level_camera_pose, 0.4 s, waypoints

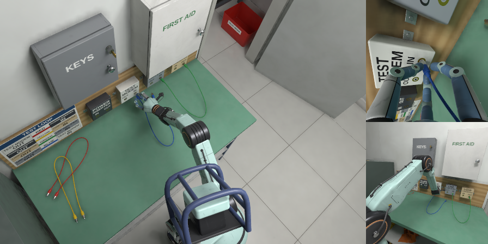R -56 1548 928, -66 36 66, 9 91 -41, 17, tips 0 -17 147, 15 8 147, -14 8 147. Base. Camera 1677, 12 89 45, 99 -13 0
R486887482434536566509591459017t500500500i500500500m500500500 B500500500

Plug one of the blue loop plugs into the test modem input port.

R486887482434536566509591459011t500499499i493496500m503498500
